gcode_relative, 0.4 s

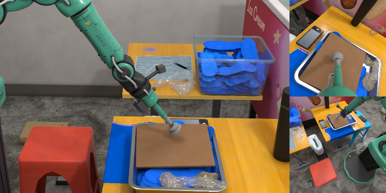R 156 -616 753, 9 -59 -80, -82 -50 28, 40. Camera -1109 -531 1509, 89 1 -45, 2 -100 1

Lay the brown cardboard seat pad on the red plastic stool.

G91 G1 X-18.8 Y1.7 Z-2.0 A0.1 B0.2 C-1.0 S40.0
